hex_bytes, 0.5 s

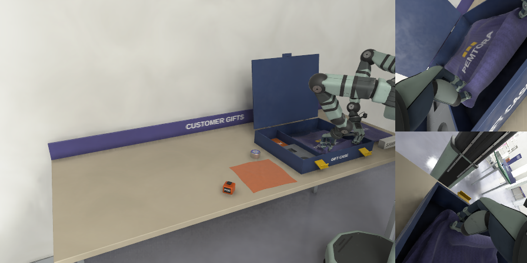R 904 742 1544, -1 100 9, 7 9 -99, 1, tips 15 27 105, 18 42 105, 2 39 105, -10 36 101. L 711 742 1475, -2 100 5, 28 5 -96, 2, tips 12 -26 105, 18 -41 105, 3 -41 106, -11 -39 102. Base. Camera 813, 0 40 92, 100 1 0

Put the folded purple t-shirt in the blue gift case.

80F8277FF8987FC7FFFFF8008008008008008008008008008008008008188247F585C82881BFFF800800800800800800800800800800800800800800800
